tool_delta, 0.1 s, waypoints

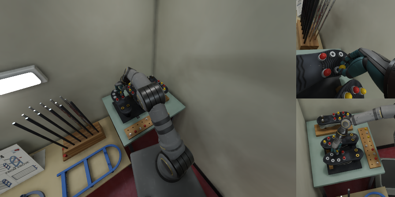R -211 537 548, 0 100 0, -92 0 40, 11, tips 13 27 104, 20 49 105, 5 50 105. Base. Camera 1490, 0 75 66, 100 0 0

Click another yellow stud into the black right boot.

R500500500500500501489t501508497i499495498m500497499
